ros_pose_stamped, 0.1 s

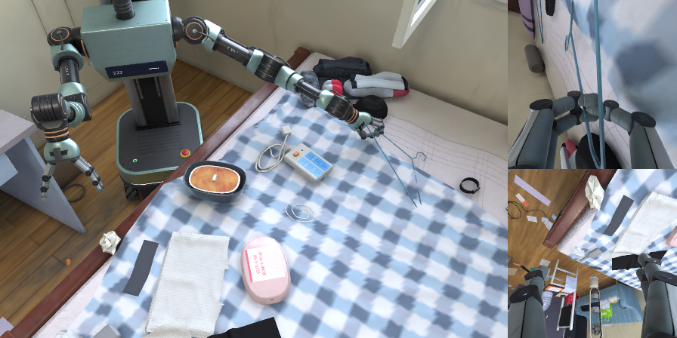R 736 -169 331, 50 0 -87, 0 100 0, 126, tips 0 -75 146, 12 74 147, -12 74 147. L 453 900 46, 15 77 -62, -12 -61 -78, 0, tips 0 1 128, 12 0 128, -12 2 128. Camera 1536 213 1309, -62 10 -78, 18 98 -1
right_pose: {position: {x: 0.7362, y: -0.1687, z: 0.3309}, orientation: {x: 0.001, y: 0.966, z: 0.000, w: 0.257}}
right_gripper: {position: 0.1261}
right_thumb: {thumb_x: 0.0000, thumb_y: -0.0749, thumb_z: 0.1456}
right_index: {index_x: 0.0115, index_y: 0.0736, index_z: 0.1467}
right_middle: {middle_x: -0.0115, middle_y: 0.0736, middle_z: 0.1467}
left_pose: {position: {x: 0.4530, y: 0.9003, z: 0.0462}, orientation: {x: -0.896, y: 0.085, z: -0.044, w: 0.434}}
left_gripper: {position: 0.0000}
left_thumb: {thumb_x: 0.0000, thumb_y: 0.0014, thumb_z: 0.1279}
left_index: {index_x: 0.0115, index_y: 0.0002, index_z: 0.1275}
left_middle: {middle_x: -0.0115, middle_y: 0.0021, middle_z: 0.1275}

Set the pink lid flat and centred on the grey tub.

right_pose: {position: {x: 0.7361, y: -0.1687, z: 0.3311}, orientation: {x: 0.001, y: 0.966, z: 0.000, w: 0.257}}
left_pose: {position: {x: 0.4425, y: 0.9059, z: 0.0461}, orientation: {x: -0.897, y: 0.059, z: -0.028, w: 0.438}}
left_thumb: {thumb_x: 0.0000, thumb_y: 0.0051, thumb_z: 0.1299}
left_index: {index_x: 0.0115, index_y: -0.0045, index_z: 0.1309}
left_middle: {middle_x: -0.0115, middle_y: -0.0037, middle_z: 0.1308}
